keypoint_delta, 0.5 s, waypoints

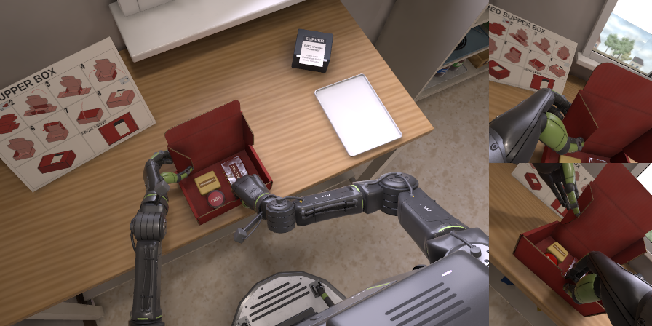R -1 1047 324, -9 99 12, -59 -15 79, 0, tips 15 40 123, 21 53 125, 5 51 124, -12 49 121, -28 51 109. L -171 953 399, 57 51 64, 75 0 -66, 46, tips 15 -8 124, 21 -68 125, 4 -71 125, -12 -70 121, -28 -90 109. Base. Camera 1885, 1 92 38, 100 -1 0

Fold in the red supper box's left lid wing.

R500508500502500499502500499t502529486i498481491m500493497r501495498l500501500 L501500503496500502508500494t501499500i500506500m500505500r500502500l500500500 B500500500
